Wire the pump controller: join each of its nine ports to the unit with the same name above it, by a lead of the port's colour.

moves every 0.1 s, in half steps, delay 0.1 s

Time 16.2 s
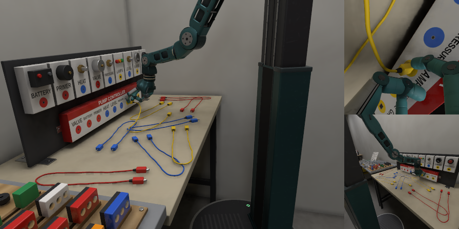C518 R444581561432571521432429521038t500527614i524514649m476514649e521505516

Ri496498503m503498503
hold
hold
hold
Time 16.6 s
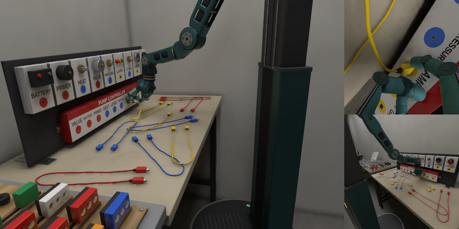C518 R444581561432571521432429521034t500527614i521512653m479512653e521505516

hold
R513492495
R528484493500504500500
R545470499500516500500
R554458507500532500500
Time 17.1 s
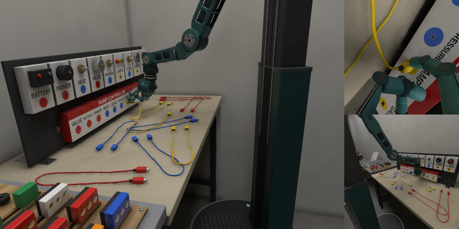C518 R448579561433571522433429523034t500527614i521512653m479512653e527509512

R542460523500548500500
R521468539500560500500
R504472548500564500500
R503474549500564500500
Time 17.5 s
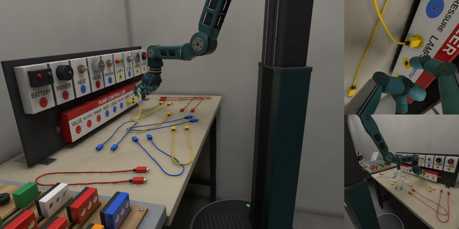C518 R456570567446571545445430545033t500527614i521512653m479512653e529510510

R510476548500564500500
R520476546500566500500
R528474543500566500500
R532474541500564500500
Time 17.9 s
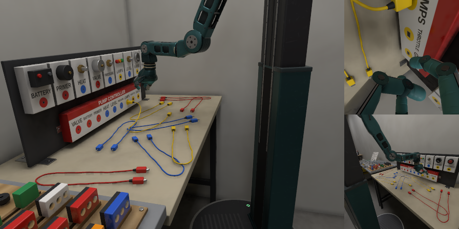C518 R459565578472571565473429565033t500527614i521512653m479512653e523507514

R537474543500564500500
R541476544500566500500
R547476544500566500500
R549476541500562500500
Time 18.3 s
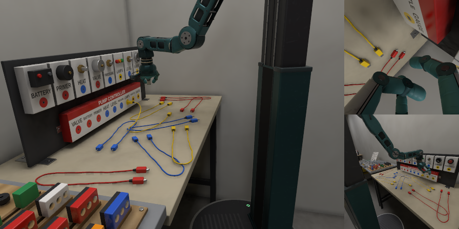C518 R468560587506571570506430571034t500527614i521512653m479512653e518502520

R546478535500556500500
R541480530500548500500
R530486523501534499500
R519492515501522499500
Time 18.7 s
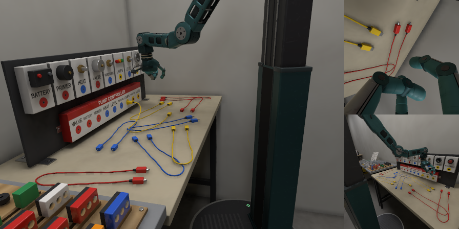C518 R478555594532571563532430563033t500527614i521512653m479512653e515498526

R509496505500510500500
hold
hold
hold
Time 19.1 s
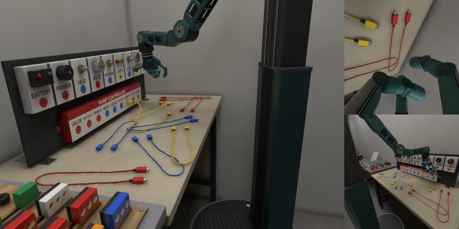C518 R480555595536571561536429561034t500527614i521512653m479512653e515497527

R500502500
R500510500e499508501
R500522500e499522501
R500536500e499534501
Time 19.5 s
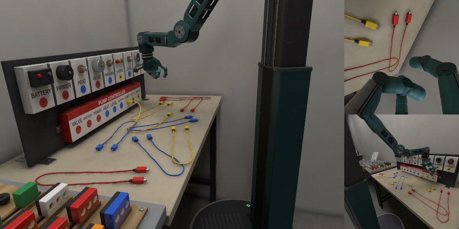C518 R480557595536571561536429561033t500527614i521512653m479512653e515499527

R500548500e499538501
R499548501e499538501
R499542501e499540501
R500542500e500542500
